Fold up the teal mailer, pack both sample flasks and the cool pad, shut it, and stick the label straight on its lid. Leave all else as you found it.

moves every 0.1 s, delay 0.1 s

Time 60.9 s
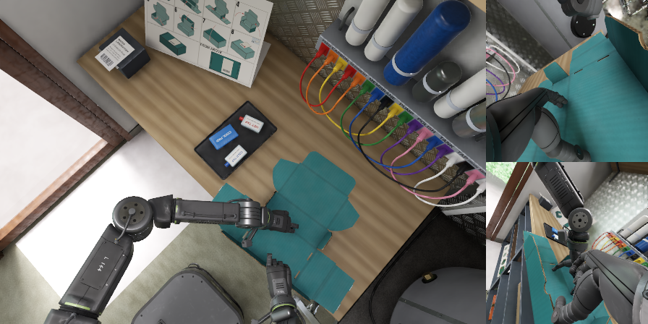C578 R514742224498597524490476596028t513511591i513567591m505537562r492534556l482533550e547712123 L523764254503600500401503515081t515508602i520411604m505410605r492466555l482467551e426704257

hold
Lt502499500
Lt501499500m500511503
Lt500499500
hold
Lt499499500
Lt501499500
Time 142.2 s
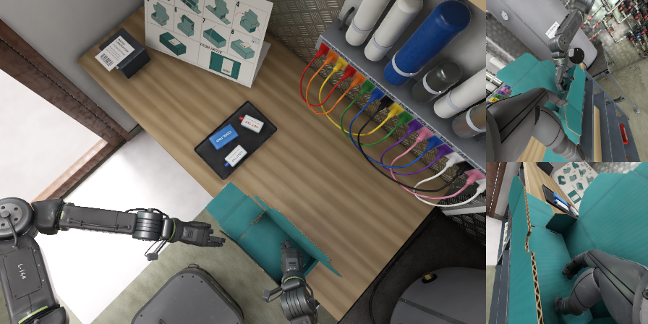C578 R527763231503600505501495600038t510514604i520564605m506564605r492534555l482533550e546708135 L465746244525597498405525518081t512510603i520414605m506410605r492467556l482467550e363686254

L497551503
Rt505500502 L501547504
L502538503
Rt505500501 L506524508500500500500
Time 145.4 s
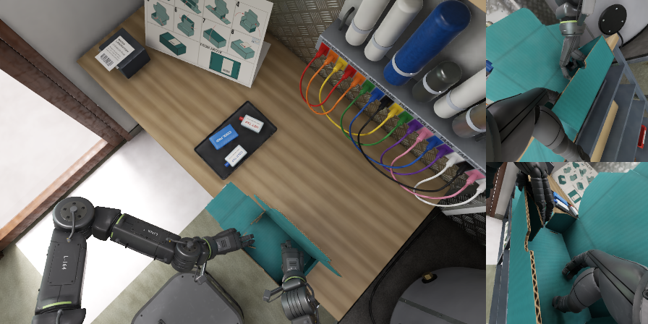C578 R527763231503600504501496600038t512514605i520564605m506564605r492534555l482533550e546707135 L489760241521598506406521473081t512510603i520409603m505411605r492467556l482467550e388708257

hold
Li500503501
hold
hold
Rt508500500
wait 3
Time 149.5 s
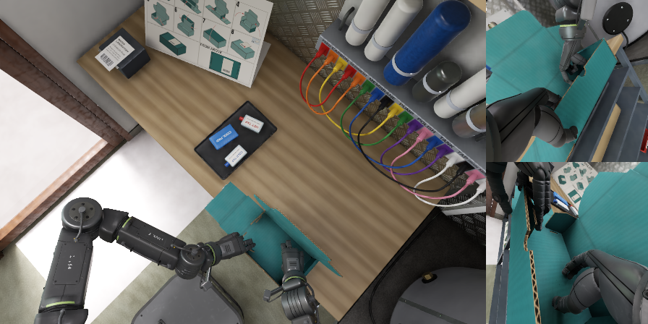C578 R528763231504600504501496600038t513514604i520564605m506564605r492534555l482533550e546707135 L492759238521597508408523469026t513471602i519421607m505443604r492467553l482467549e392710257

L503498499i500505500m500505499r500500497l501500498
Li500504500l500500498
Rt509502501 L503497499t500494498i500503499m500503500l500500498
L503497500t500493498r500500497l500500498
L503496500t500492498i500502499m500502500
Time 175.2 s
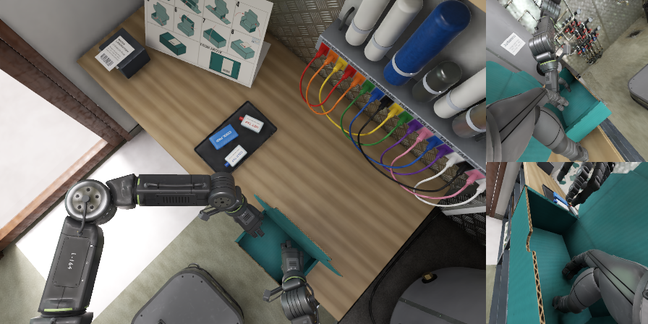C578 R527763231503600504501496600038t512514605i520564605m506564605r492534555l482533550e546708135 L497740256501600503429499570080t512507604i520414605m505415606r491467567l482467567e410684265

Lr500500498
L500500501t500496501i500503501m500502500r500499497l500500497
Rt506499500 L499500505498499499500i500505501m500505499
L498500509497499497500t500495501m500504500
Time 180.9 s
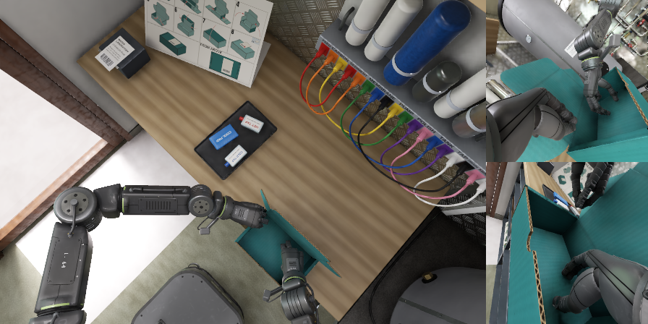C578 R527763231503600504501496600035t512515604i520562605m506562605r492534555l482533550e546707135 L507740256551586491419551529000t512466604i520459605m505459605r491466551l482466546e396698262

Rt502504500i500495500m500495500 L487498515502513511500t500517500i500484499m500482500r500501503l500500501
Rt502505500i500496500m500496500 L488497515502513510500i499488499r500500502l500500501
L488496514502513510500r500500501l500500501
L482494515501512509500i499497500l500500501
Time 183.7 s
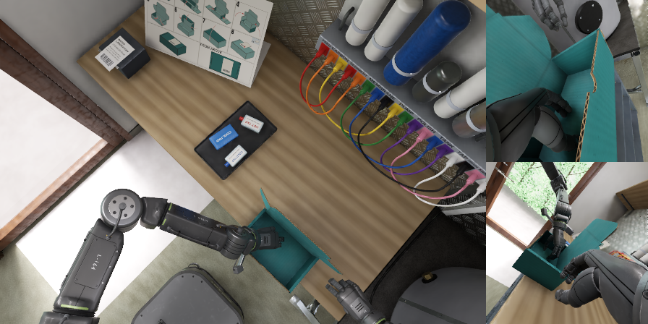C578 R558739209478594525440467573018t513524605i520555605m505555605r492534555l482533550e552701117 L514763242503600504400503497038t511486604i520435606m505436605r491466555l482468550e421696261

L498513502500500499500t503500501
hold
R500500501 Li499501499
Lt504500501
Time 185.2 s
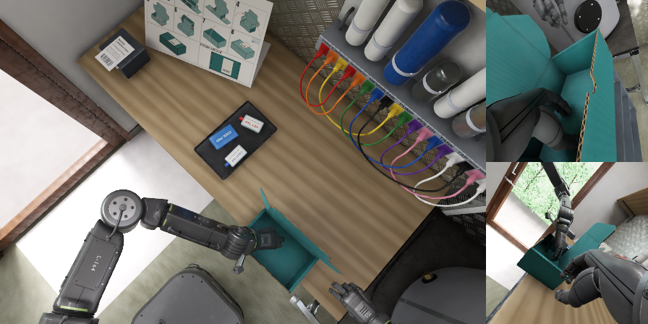C578 R560739208477594525437466570016t513526605i520554605m505554605r492534555l482533550e552701119 L514763242502600504400502498038t512486605i519436605m505436605r491466555l482468550e422696261

R527512540t500506500i500496500m500495500
R528513544t500504500i500496500m500494500
R515510539500499499500t500504500i500496500m500495500
R499506533t500504500i499495500m500494500 Lt506500501
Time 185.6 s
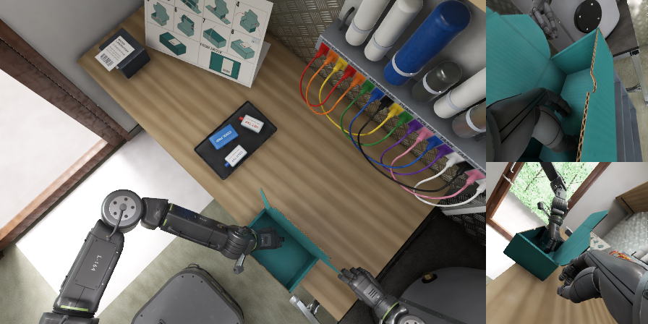C578 R568743221476594525437465569003t513532604i520549605m506547606r492534555l482533550e547700142 L514764242502600504400502498038t512486604i519436605m505436605r491466555l482468550e422696261

R485503524t500504500i499495500m500495500
R480501516t500503500i500495500 Lt506500501
R479501506t500502499i500499500m500498499e505506484
R481500497t501516493i498493497m499492495r500500499l500500499
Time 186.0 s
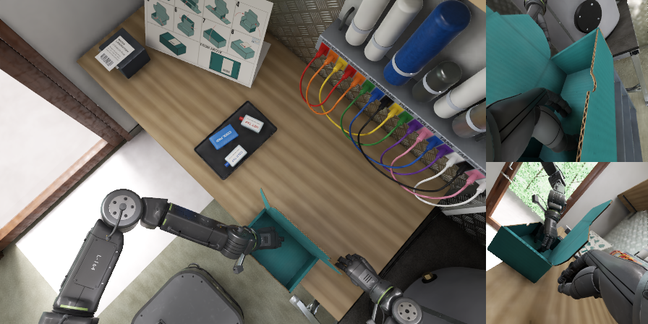C578 R564744227477594525436466569000t513535605i520544606m506543606r492534555l482533550e545700146 L514764242502600504400502498038t513486604i519436605m505436605r491466555l482468550e422696261

R481500490t503529485i496487493m498486491r500500497l500500498
R482501485t502519492i498491496m499491495l501500498
R480501483501502500500t501508497i501495498m499496498r500500498l501501498
R478500484501506500500t500502499i503498500m499500500r500500498l501500498 Lt506501502
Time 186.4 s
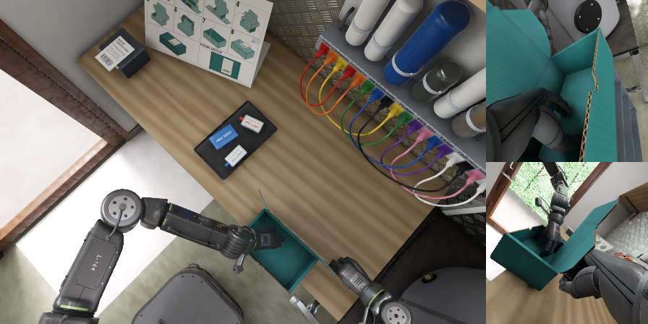C578 R559744224477594525436466569000t513538604i518544605m507541604r492534553l482533548e548702138 L514764242503600504400503498038t513486604i519436605m505436605r491466555l482468550e422696261

R475499486502510499500t499502499i501499500r500500498l500500498 Li501499501
R473498490503513499500r500500498l500500498
R473497495506516500500r500501499 Lt506500501i501498501
R473495501510518503500e501504464 Lm500498501
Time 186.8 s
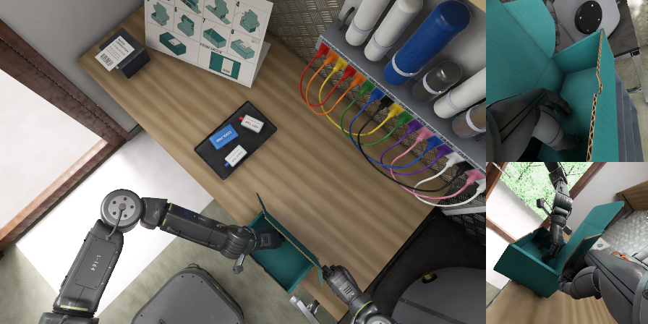C578 R552743220482594529443466575000t513537604i520544605m505542605r492534550l482534546e550704124 L514763242503600504400503498037t513487605i520437605m505437605r491466555l482468550e421696261

R475494506512518504500 Lt506500500i501497501
R478494510513517504500l500500501
R481494513513516504500 Lt506500500i501497500m500498500
R483495514512514503500
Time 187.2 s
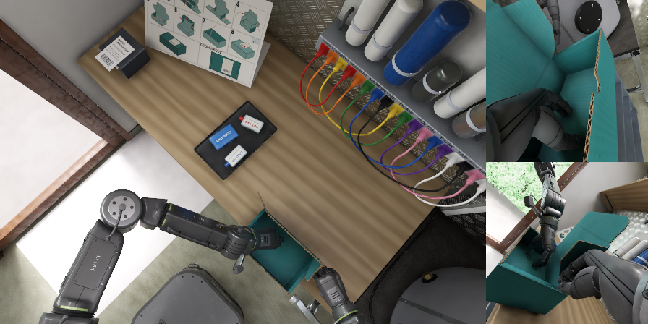C578 R545742222486589543459455580000t513537604i520544606m505540605r492535550l482534546e550705114 L514763242503600504400503498038t513487605i520437606m505436605r491466555l482468550e421696261

R487496512509510502500 Li501496500
R492498509i499498499 Lm500501500
Li500499500m500501500
R498500503501501500500 Li499502500
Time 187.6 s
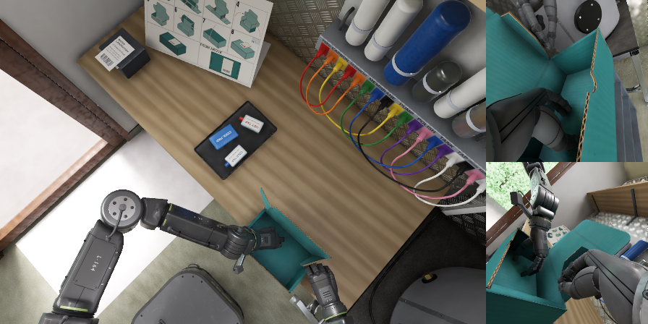C578 R541740225489584553469447579000t513537604i520544605m505541605r492535550l482534546e549707112 L514764242502600504400503498039t512486604i521433605m505435605r491466555l482468550e422696261

hold
hold
hold
R506501497495494499500m499500500 Lt505500501i500502500m500501500
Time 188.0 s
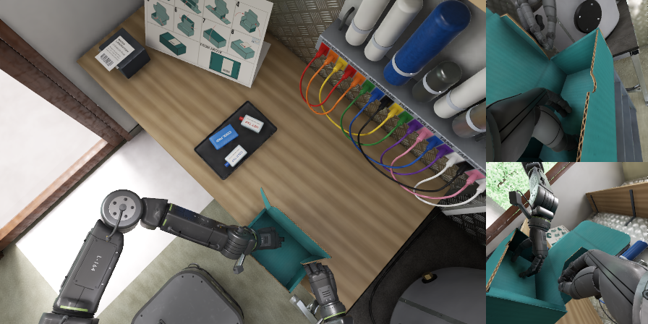C578 R541740225489584553470446579000t513537604i520544605m505541605r492535550l482534546e549707112 L514764242502600504400502498038t512486604i520435606m505435605r491466555l482468550e422696261

R512500492491488498500t500499499i500501500m500503501r499500501 Lt502494500i500505500m500507500
R516499489489485497500t499488501i501510501m500513502l500500501 Lt501490500i500505500m500505500
R516497489489485497500t499479501i501516501m500521501r500500503l500500502 Li500506500m500505500
R515497490490486497500t500479501i500518500m500518500l500500502 Lt501496500i500506500m500505500
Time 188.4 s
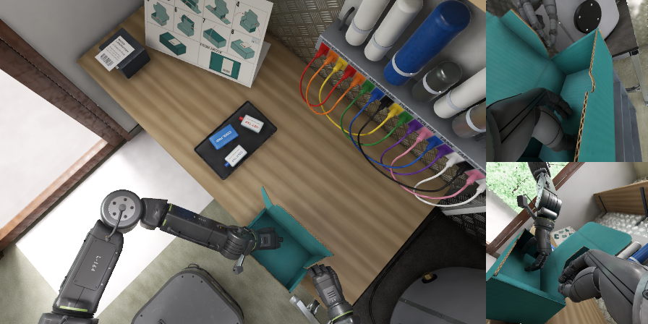C578 R544740223485588545460453579006t513531604i520550606m505548606r491534551l482534547e550707113 L513764242502600504400502498032t511485604i520440606m505440605r491466555l482468550e422696261

R515496490490487497500m501517498r500500503 L499513502t502496500
R515494483491488498500t500494499m501513498l500500501 Lt502495500
R515491474492489498500m501510499
R510489465495492499500t499500500
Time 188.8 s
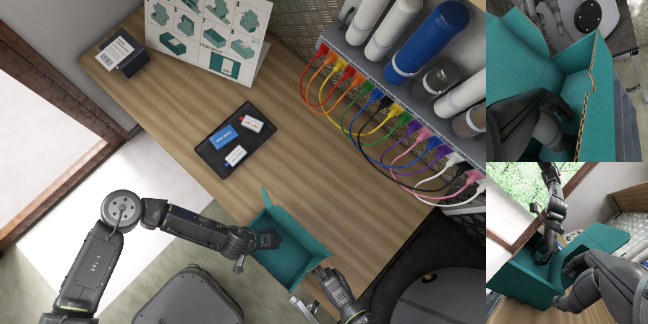C578 R548739218482592534448462577040t513514604i520565606m505567604r492534554l482534549e551704117 L514764242503600504400503497028t511485604i520444606m505445605r491466555l482468550e422696261

R503488461496496499500m501502500r500499501l500500501
R490491464495505498500m500497501e503483460
R477495471492513497500m500495501e502479459 L498509502t502499501
R467499478490520497500t501500500m499495501l501499501e502475465 L499491503t503481496i499510497m500508497r500500499l500500499
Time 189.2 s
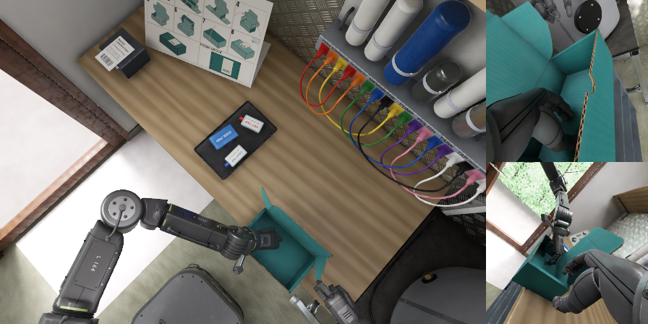C578 R549736207484594529446467577040t512514605i520565606m506569605r492534556l482534550e552700109 L514764242503600504400503497028t511485604i520444606m505445605r491466555l482468550e422696261

R462500485489523497500e501478473 L499469504500499499500t505464487i498518493m499516492r500500497l501500498
R459500495489524497500 L500447504t507454477i497522490m499520489
R457499505490524497500 L498431504500499498500t504473485i498512495m499512494l501499498
R457500520490524497500 L493434509499504497500t499517507i501490503m501487506r500500502l500500501
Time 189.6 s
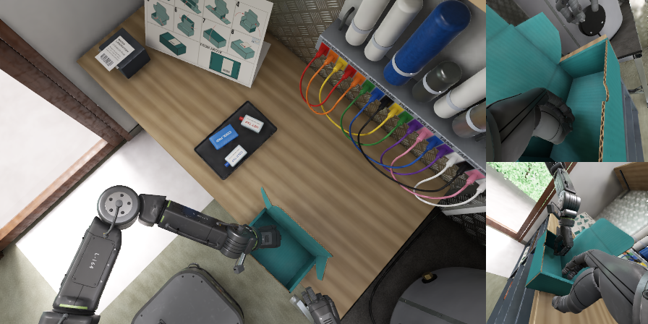C578 R539737202493598520465479591039t513514605i520565606m505565605r492533556l482533550e552693099 L514755243503600504400503497000t513458597i518455602m504460598r491466553l482467548e420692262

R468500522493518497500 L492453511499505497500m501485507r500500502
R481500518496512498500 L494474510i501492502m502486506
Lm502495502r500500501l500500501
R497500503
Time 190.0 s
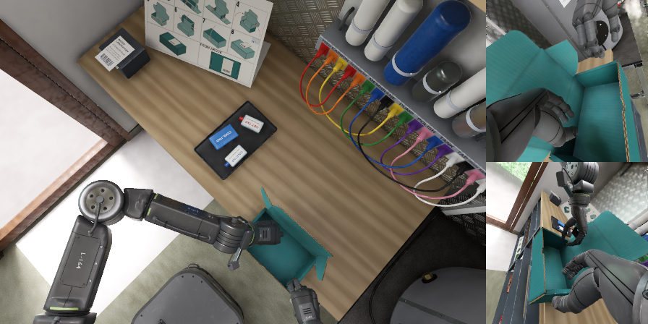C578 R529737208499599513482487598039t513514605i520565606m505565605r492533556l482533550e553694107 L512741246506600503400506500016t513475604i520446605m505446605r492466555l482467549e416684265

hold
hold
hold
R493501513498504499500 L493496508499504498500
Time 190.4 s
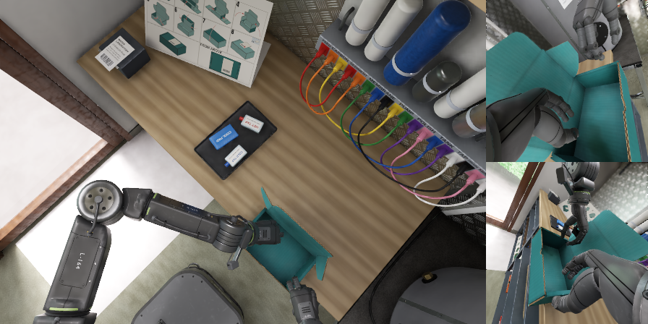C578 R529737208499599513483488598039t513514605i520565606m505565605r492533556l482533550e553694108 L512740246506600503400506501018t513476604i520446605m506446605r492466555l482467550e415684265

R488503526496508498500 L487493515498509496500
R483504538495511498500 L482490522497512494500
R483507544495512497500 L479490526497514493500
R492516549496510498500 L477493531496517492500
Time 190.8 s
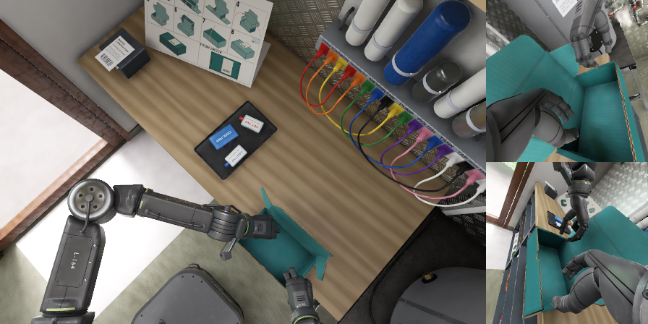C578 R526738216501600508490492599039t513514605i520565606m505565605r492533556l482533550e553696116 L509738251510600500401510509018t513476604i520446605m506446605r492466555l482467550e410683265

R502528550 L475497534496520491500
R507545540 L474500537496522490500
R506559525 L473502538496523490500
R503560511e487525511 L473502538496524490500
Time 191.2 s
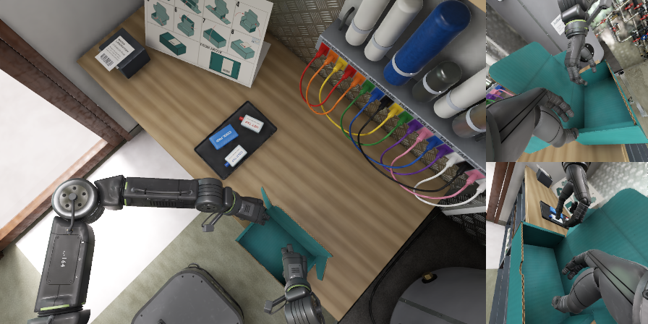C578 R526747230503600505497495600039t513514605i520565606m505565605r492533556l482533550e550701132 L502737261517598493406518528018t513476604i520446605m506446605r492466555l482467550e401685265

R501552503501500499500 L473502538496524490500
R500539499 L473502538496524489500
R500528498 L475502536496523490500
R500518498 L481502525497518492500
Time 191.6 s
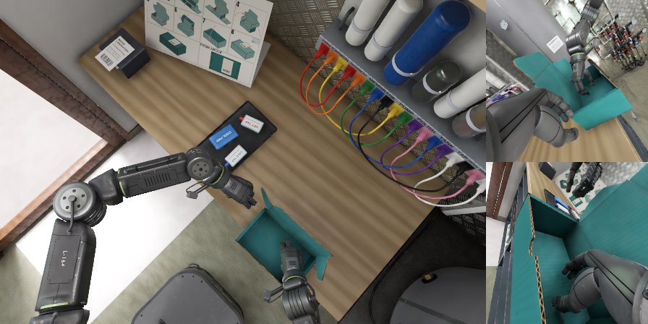C578 R527762232503600505497495600039t513514605i520565606m505565605r492533556l482533550e546708135 L494738273524596483418529549018t513476604i520446605m506446605r492466555l482467550e398692264

L489501514
hold
hold
hold
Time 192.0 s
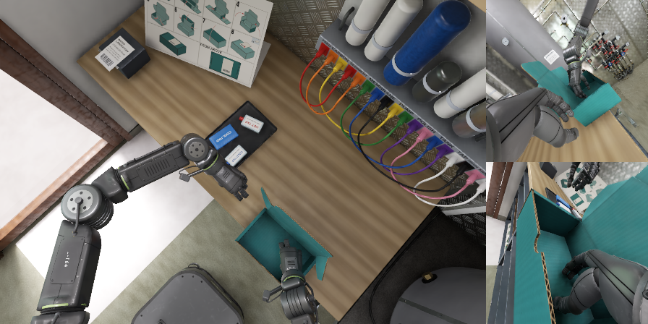C578 R526763232504600505497495600038t512514604i520565606m505565605r492533556l482533550e546709135 L490738278527594478427535558018t513476604i520446605m506446605r492466555l482467550e402695263

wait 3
Rt502500501 L501499499
L501498499
hold
hold
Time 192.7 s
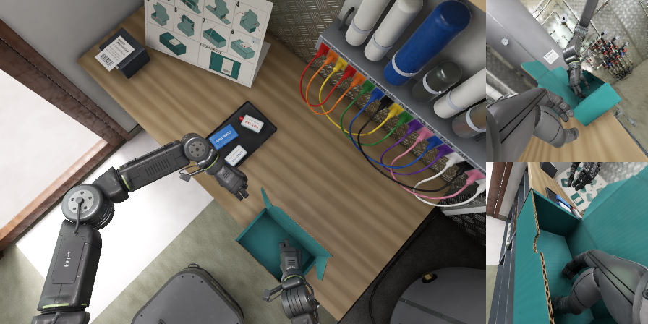C578 R526763232504600505497496600039t512514604i520565606m505565605r492533556l482533550e546709135 L490738278527594478427535559018t513476604i520446605m506446605r492466555l482467550e402695263

Rt502501502
hold
hold
Rt503500501
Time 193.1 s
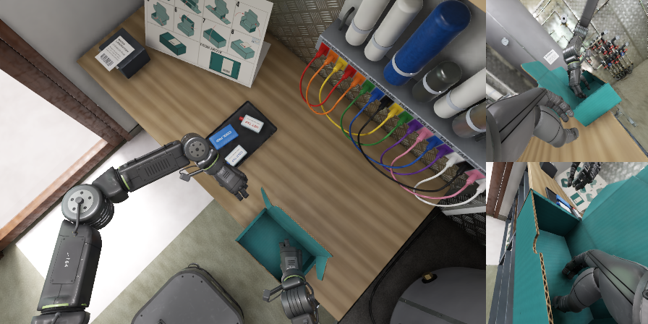C578 R526763232504600504497496600038t512514605i520565606m505565605r492533556l482533550e546709135 L490738278527594478427534559018t513476604i520446605m506446605r492466555l482467550e402695263

L505502503500498500500t500496500i500504500m500505500
Rt503500500 L513505510500496500500e515499500
L520508516500494500500t500496500i500504500m500506500
L525509521500493500500t500497500i500505500m500506500
Rt503500500 L528509521501493500500t500497500m500506499
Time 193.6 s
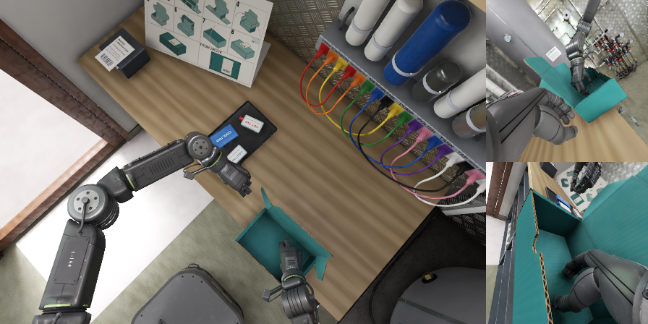C578 R527763232504600504497496600038t512514605i520565606m505565605r492533556l482533550e546709136 L494740281528594479424535556009t513472604i520450605m506451606r492466555l482467550e406695263

L531508519501494500500t500497500i500505500m500506499
L533506517501495500500t500497500i500505500m500504500
L534505515501496500500t500496500i500505500
L531503507501497500500t500496500
